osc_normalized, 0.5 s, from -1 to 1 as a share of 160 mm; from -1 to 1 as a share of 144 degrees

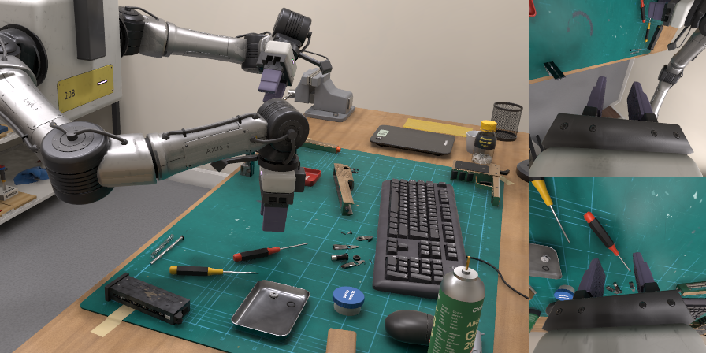R 620 -217 74, -5 3 -100, -41 91 5, 46. L 502 79 214, 0 -71 -71, 0 -71 71, 36. Base. Camera 919 -1139 554, -30 87 -38, 94 34 5

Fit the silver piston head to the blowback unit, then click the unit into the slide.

[0.051, -0.050, -0.025, -0.006, -0.011, 0.041, 0.03, 0.000, 0.000, 0.000, 0.000, 0.000, 0.000, 0.24, 0.000, 0.000, 0.000]
